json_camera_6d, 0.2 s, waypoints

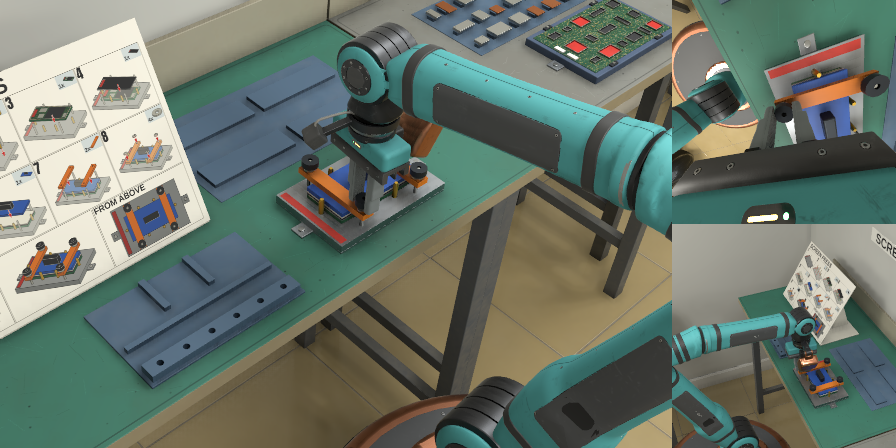R 39 -36 1391, -7 73 68, -61 -57 55, 23. Camera 984, 6 -73 -68
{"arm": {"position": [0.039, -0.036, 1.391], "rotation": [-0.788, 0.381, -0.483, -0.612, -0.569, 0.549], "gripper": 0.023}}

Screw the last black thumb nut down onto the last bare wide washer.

{"arm": {"position": [0.040, -0.035, 1.392], "rotation": [-0.995, 0.004, -0.099, -0.075, -0.685, 0.725], "gripper": 0.017}}
